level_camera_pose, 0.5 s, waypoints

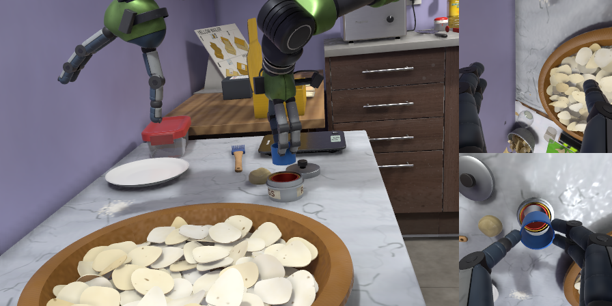R 76 254 918, 0 100 0, 20 0 -98, 38, tips 0 -27 145, 12 28 146, -12 29 147. L -190 102 748, -47 88 9, 86 48 -16, 126, tips 0 75 145, 12 -74 147, -12 -74 147. Base. Camera 364, -3 28 96, 99 10 0
R519564479500600500520500402038t500500500i500500500m500500500 L452525437453588509586548484126t500500500i500500500m500500500 B500500500

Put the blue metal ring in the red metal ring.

R519572480500600500520500402023t500509498i500492498m500492499
